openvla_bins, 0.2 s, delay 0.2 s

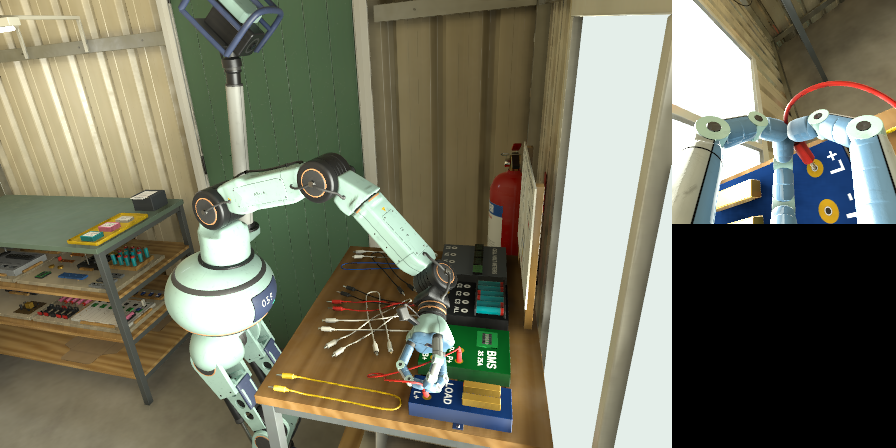R 170 312 847, -21 74 -64, -25 59 77, 0, tips 0 -5 133, 8 7 132, -6 3 134. Base. Camera 711, -9 -92 -39

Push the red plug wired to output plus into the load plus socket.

130 127 132 149 129 121 0 128 125 130 132 130 132 124 130 132 128 128 128
